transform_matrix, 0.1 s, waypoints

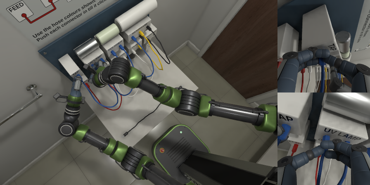R 789 200 320, 76 -7 -64, 20 -92 33, 0, tips 0 -8 130, 12 2 129, -12 7 130. L 805 280 324, 76 -64 -12, -20 -40 89, 0, tips 0 7 127, 12 2 126, -12 -16 131. Base. Camera 417 254 991, 20 -20 -96, -65 -76 2
right matrix: 0.615 0.202 0.762 0.789 0.384 -0.921 -0.066 0.200 0.689 0.334 -0.644 0.320; gripper: 0.000; thumb: 0.000 -0.008 0.130; index: 0.012 0.002 0.129; middle: -0.012 0.007 0.130
left matrix: 0.621 -0.200 0.758 0.805 0.653 -0.402 -0.642 0.280 0.433 0.894 -0.119 0.324; gripper: 0.000; thumb: 0.000 0.007 0.127; index: 0.012 0.002 0.126; middle: -0.012 -0.016 0.131
base: 0.000 0.000 0.000

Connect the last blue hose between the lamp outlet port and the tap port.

right matrix: 0.619 0.201 0.759 0.789 0.385 -0.920 -0.070 0.200 0.685 0.336 -0.647 0.319; gripper: 0.009; thumb: 0.000 -0.016 0.130; index: 0.012 0.015 0.131; middle: -0.012 0.015 0.131
left matrix: 0.618 -0.203 0.759 0.806 0.655 -0.402 -0.640 0.279 0.435 0.893 -0.116 0.323; thumb: 0.000 0.009 0.127; index: 0.012 0.000 0.126; middle: -0.012 -0.017 0.131
base: -0.001 0.000 0.001
